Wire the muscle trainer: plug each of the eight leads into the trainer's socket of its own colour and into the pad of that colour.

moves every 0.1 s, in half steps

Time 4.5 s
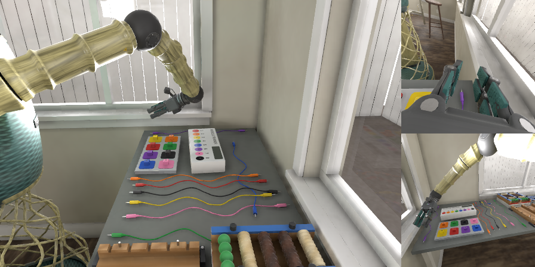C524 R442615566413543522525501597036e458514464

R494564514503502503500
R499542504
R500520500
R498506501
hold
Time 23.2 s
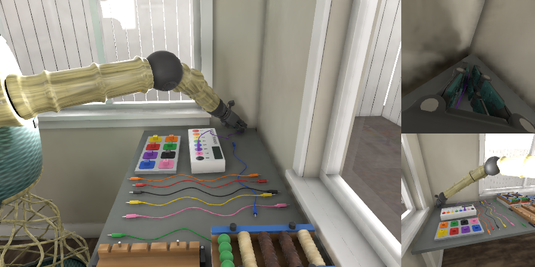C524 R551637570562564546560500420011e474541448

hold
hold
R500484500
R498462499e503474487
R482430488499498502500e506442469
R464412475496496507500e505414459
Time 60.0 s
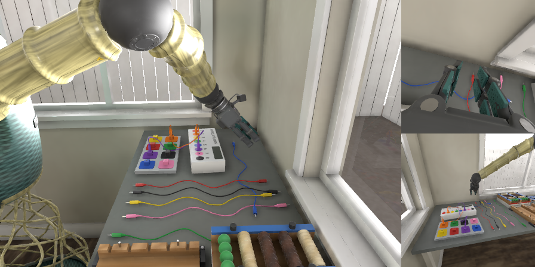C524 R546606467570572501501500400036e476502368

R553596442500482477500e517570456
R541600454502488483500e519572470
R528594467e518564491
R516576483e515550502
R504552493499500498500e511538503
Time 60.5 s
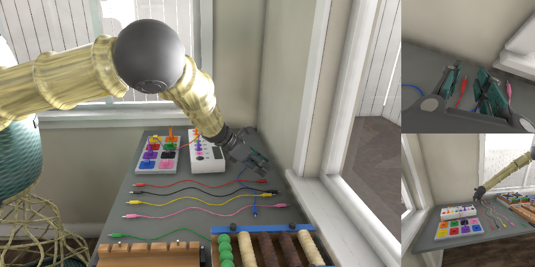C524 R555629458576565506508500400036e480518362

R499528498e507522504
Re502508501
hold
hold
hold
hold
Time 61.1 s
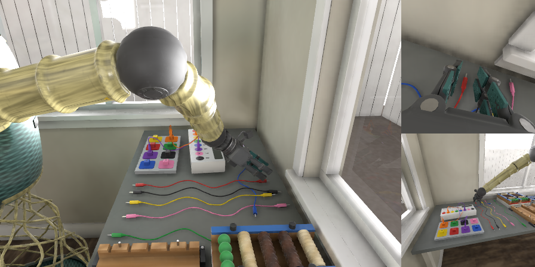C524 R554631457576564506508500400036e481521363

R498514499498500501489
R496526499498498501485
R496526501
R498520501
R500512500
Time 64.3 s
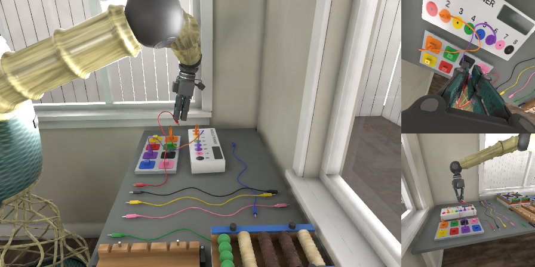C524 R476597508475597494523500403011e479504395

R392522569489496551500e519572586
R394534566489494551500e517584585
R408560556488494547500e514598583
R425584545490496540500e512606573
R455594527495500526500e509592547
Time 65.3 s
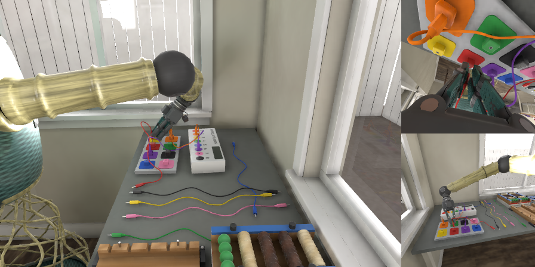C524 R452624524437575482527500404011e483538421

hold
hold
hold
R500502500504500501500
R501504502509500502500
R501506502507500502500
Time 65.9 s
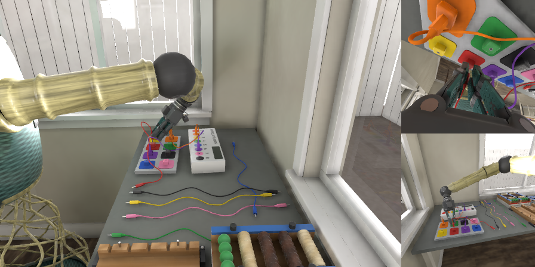C524 R452625524436576485527504404011e484538420

R498508501
R498512501
R498510501
R500506500
hold
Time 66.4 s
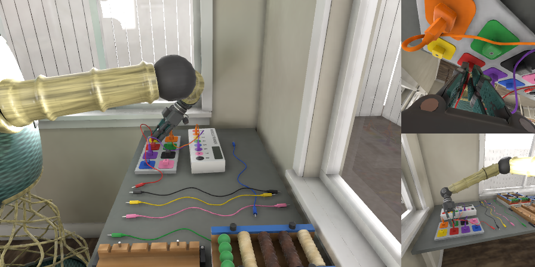C524 R452627524436575485527504404011e484540420

hold
hold
hold
hold
hold
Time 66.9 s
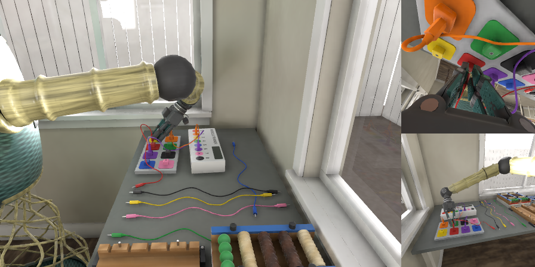C524 R452627524436575485527504404011e484540420

R500506500
R500512500501500498500
R500516500
R500516500499500498500
R500518500
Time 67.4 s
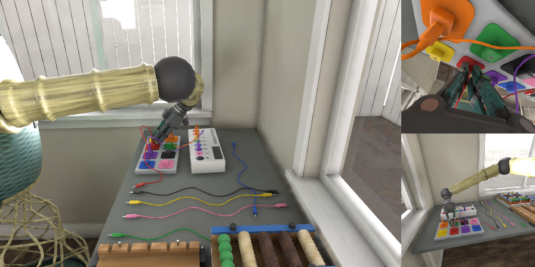C524 R452629524436575485527504404011e484541420

R500520500
R500516500501500496500
hold
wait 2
R500506500501500498500
R500498500500500500500
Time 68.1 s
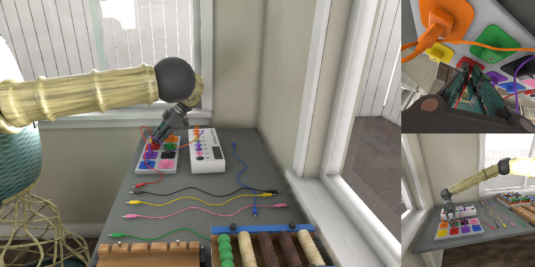C524 R452630524436575485527504404011e484541421

hold
R498496501
hold
hold
R500500500
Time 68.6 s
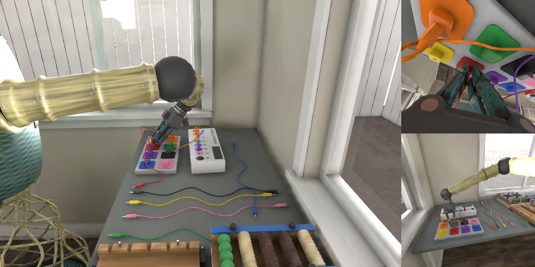C524 R452630524436576485527504404011e484541420

hold
R500500500500500500500
hold
R500500500500500500510
hold
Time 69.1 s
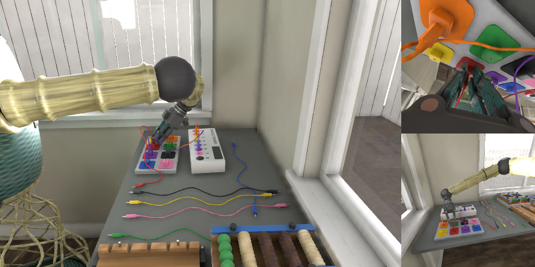C524 R452630524436575485527504404020e484541421

hold
hold
R498492501
R498474499
R499448496
R501416489499502498500
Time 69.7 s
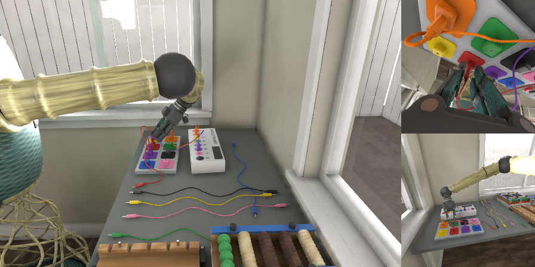C524 R452624523436575485527504404021e484537419

R501394479498508494515e499430457
R501388465499518488500e497416428
R502394454499532482500
R502404448498542476500
R500416446496550472500
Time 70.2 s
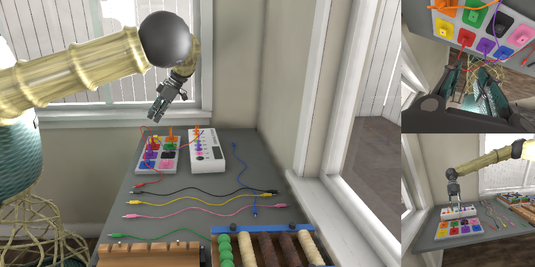C524 R452596513446584498505500400036e481512399

R498430447496552470500
R495440445494554469500e447384419
R494448448491554467500e436384439
R493454450487554468500
R491460453484554471500
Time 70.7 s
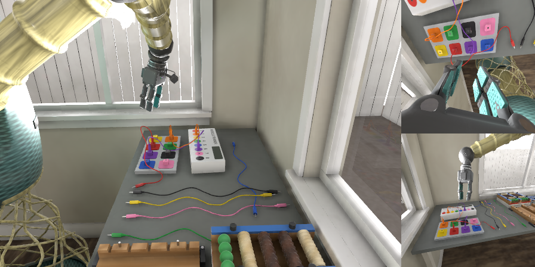C524 R451580499476596512455500411036e465479380

R489466453480556472500
R490474455476556473500
R488476458473556476500
R487480460469558479500e407414561
R487486460468558482500e414430573
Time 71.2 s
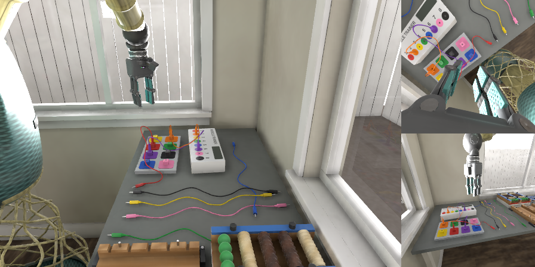C524 R448573486503600496415500447036e439451387

R488492464465558485500e423444583
R489498466464560489500e437462590
R489504468461560494500e454480591
R492508469460558498500e471496591
R494516471461558502500e490510586
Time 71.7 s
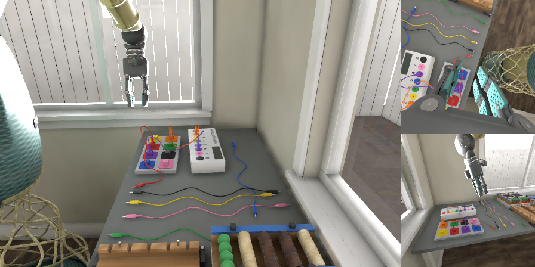C524 R445573476500592462400500500036e424441409

R494524471462558506500e511524580
R496530470461558511500e530536571
R498538471462558514500e543546561
R502546470465558518500e558556546
R504556468468556521500e571566532
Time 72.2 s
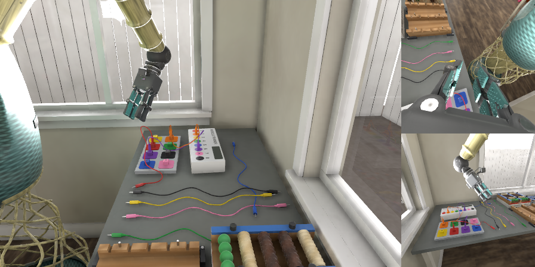C524 R445582468463573442415499553036e432451426

R505568465471554522500e584578521
R507582465473550524500
R507596465480544524500
R505608465485536523500
R504616470488524518500
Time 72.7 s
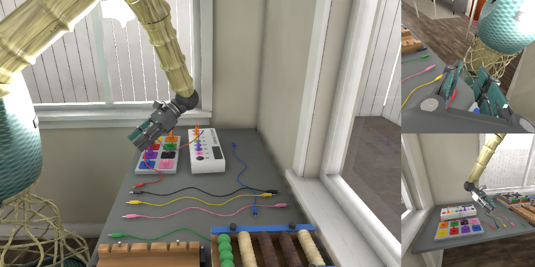C524 R447605458425548453447500585036e456476429

R502614479492512510500
R501600487
R498576492500500500500
R499550496
R499530498
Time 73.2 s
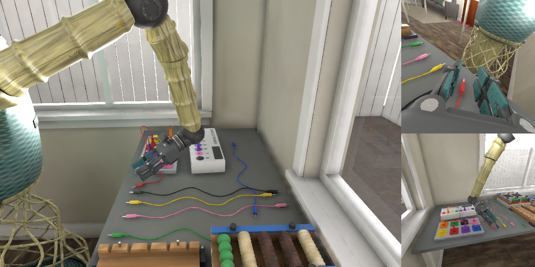C524 R447629454420541456452500588036e468497434

R500512500
hold
hold
hold
hold
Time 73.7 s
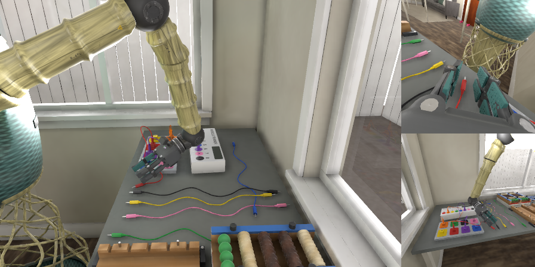C524 R447631454421542456452500587036e468498434

R501512502500500500489
R502524501502500499485e510522499
R502528501e512526499
R500522500
R498514501
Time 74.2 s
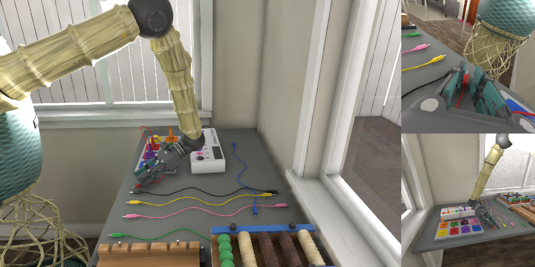C524 R447637455421542456452499587021e470503434

R498508501
hold
hold
R500500500499500498479
hold
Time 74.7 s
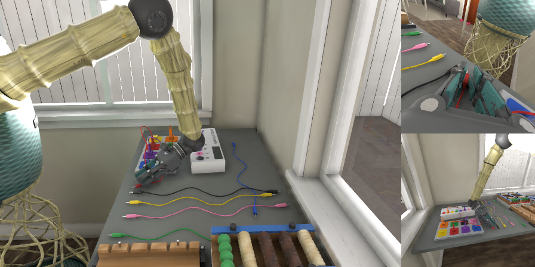C524 R447637455421543456451500587011e470503435

hold
hold
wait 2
R500482500
R500458500
R502420506
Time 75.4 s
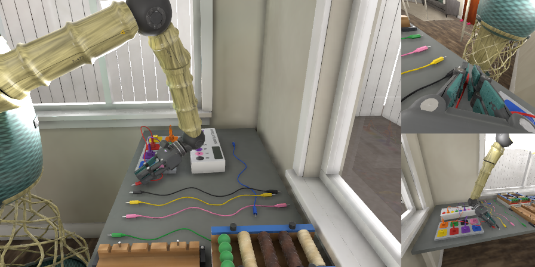C524 R448633455421543456452500587011e469499434

R504392514500496500500
R512380528503488495500
R518382543508478490500e439410504
R524394556512464484500e432416516
R528410565517454479500e429428528
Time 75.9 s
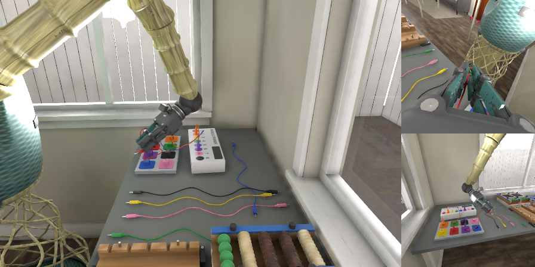C524 R451603463433552447438499578011e454476433

R532432570521446478500
R532450570525442479500
R535468569530442481500
R537480569533442485500
R541492566534440487500
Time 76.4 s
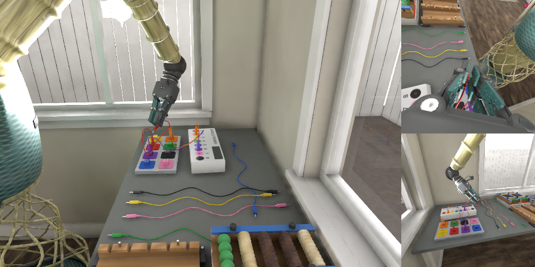C524 R461591482476576439407499536011e439463439

R541500566537440490500e495484481
R543504565538440496500e511492466
R546506564539440500500e523500456
R547508566540440504500e538510448
R548508568539440508500e551522443
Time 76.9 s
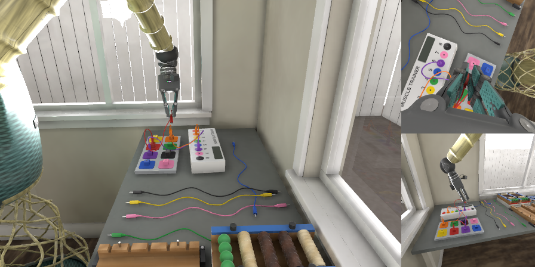C524 R472591500506593465402499480011e442462431

R549508567537440513500e564540439
R549510567535442515500e576558438
R550510569534444520500e583576440
R548512570531444523500e586592450
R548512570528444526500e582608465
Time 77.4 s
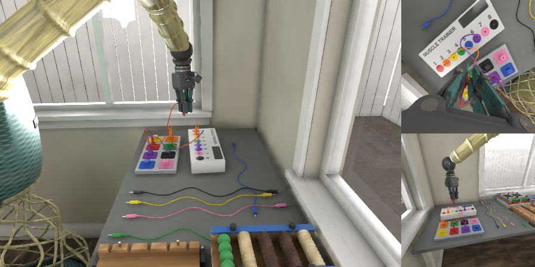C524 R485593519501600498427499432011e462479417

R546514570524446527500e574618484
R544520571522448529500
R542530571519448532500
R539550568515450533500
R531570562511456532500
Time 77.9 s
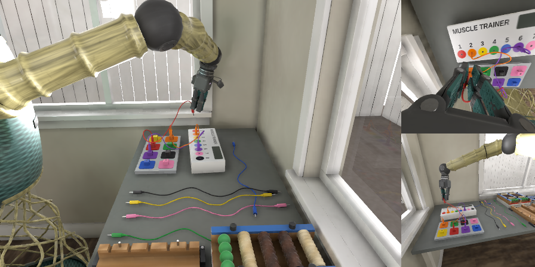C524 R497599539470595509469499405011e477512423

R519584540509472525500
R507586517506488513500
R501564502
R499540498e505528503
R500518500e504516499
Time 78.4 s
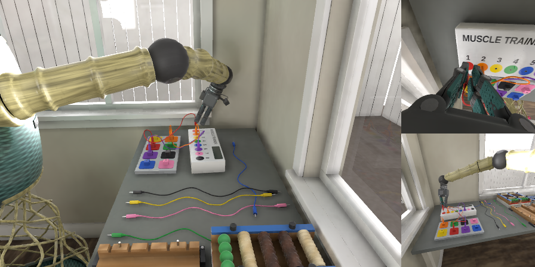C524 R500617544458590508482500402011e479532432

hold
hold
hold
hold
R500506500499500502500
R499510498499500504500
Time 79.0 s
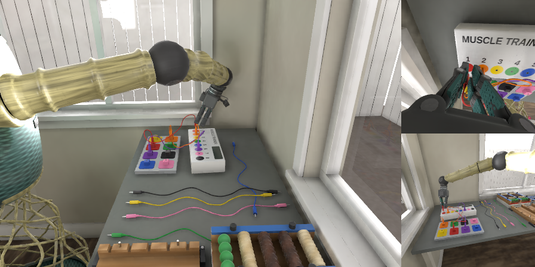C524 R500618544458590508482500402011e479533433

R498512501
R500510500
R500510500
R500510500
R498508501
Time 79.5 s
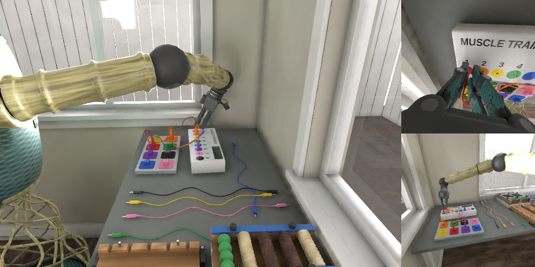C524 R500621544456590508482500402011e479535433

hold
R498502501500500500500
hold
R500504500
R500508500
R500516500499500498500
R500520500
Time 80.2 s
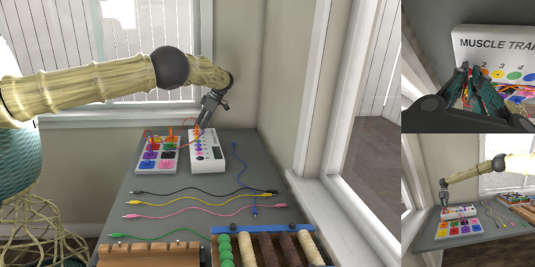C524 R500622544456590508482500402011e480536433

R500522500
R500524500497500497500
R498528501
R498528501
hold
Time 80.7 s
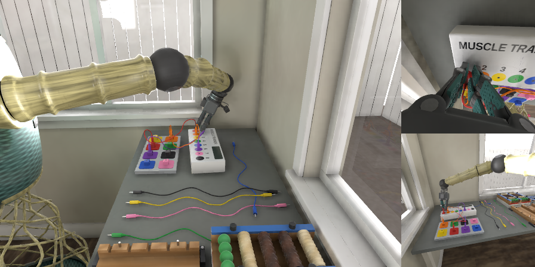C524 R500624544456589508482499402011e479538434

hold
R498518501
R498508501499500498500
R498498501
R498496501
R498496501502498499500
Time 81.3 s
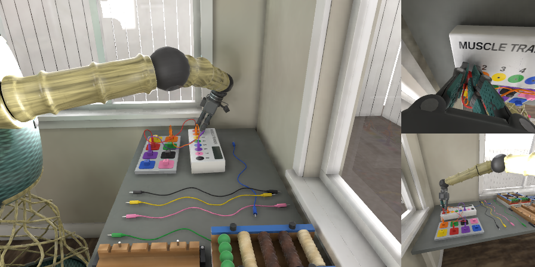C524 R500624544457590508482499402011e479537434

hold
hold
R500496500500500500510
hold
hold
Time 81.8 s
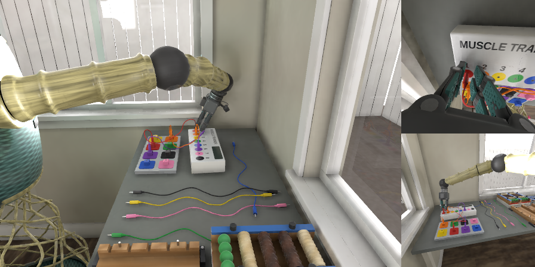C524 R500623544457590508482500402021e479536433

hold
R500498500
R498482501
R498460501
R499424498e499462488
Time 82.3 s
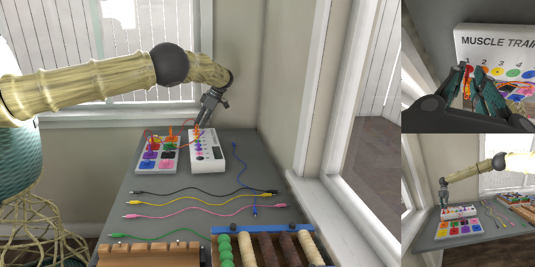C524 R500617544456590508482500402021e479534433

R498398494499504498515e498444476
R491388475498518492500e498414449
R480398458496534486500e495390422
R474420443493546483500e488384410
R468446434490552480500e478386413
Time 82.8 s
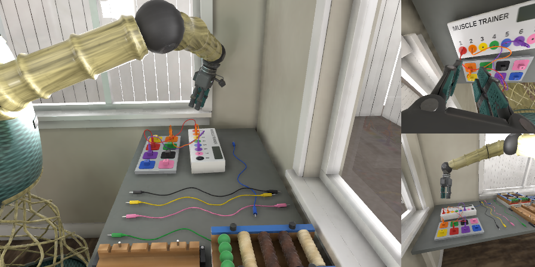C524 R495592534470594515455500410036e478509417

R465470431486556481500
R463480431485556481500
R461488432483558482500
R461492434481558484500
R459494434478558487500
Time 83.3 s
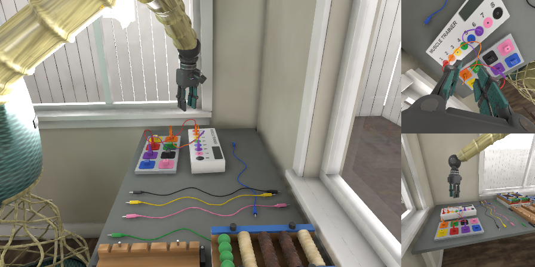C524 R485588515494599510415500447036e465479405

R457494435476560490500e429412521
R458492437473560491500e429422530
R458492437471560493500
R457494439472562497500
R457494439471562500500
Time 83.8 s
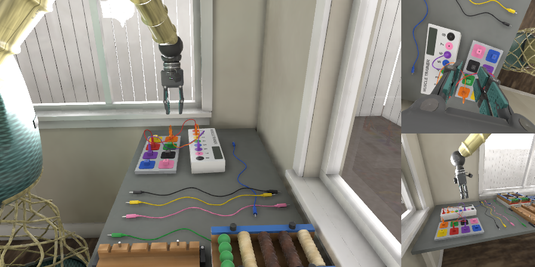C524 R473587497500599487400500502036e445458412

R459496441470562504500
R459500441471562508500e474484526
R459506443472564512500e488494516
R461510442475564513500e499502511
R463514442476562517500
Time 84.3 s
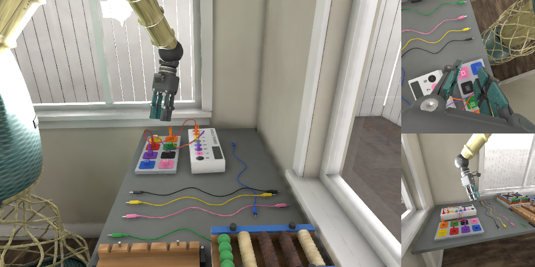C524 R463588480478593469418500558036e438453417

R465520441477560521500
R467528439479560522500
R469534438484562523500
R468540436486560526500
R469548434489558528500
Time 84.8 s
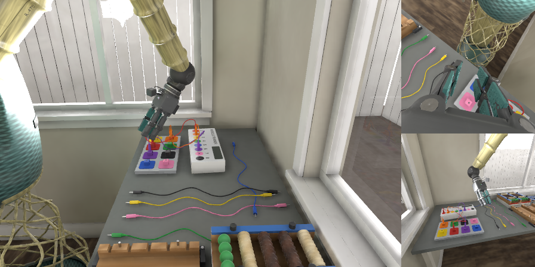C524 R454597463443579477463500593036e446458410

R473562431491554527500e562550429
R473572431494550524500e564560424
R473586433498538521500
R477596440498526517500
R482594457499514511500
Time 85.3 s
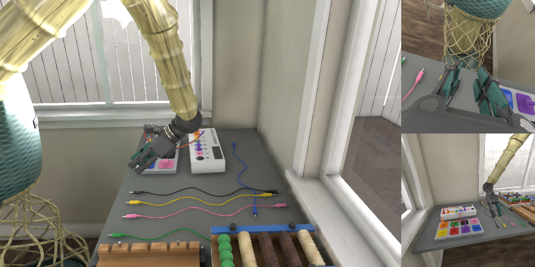C524 R447619445424565499499500600036e463475393

R489582474
R495558489
R497536497
R498516501
hold
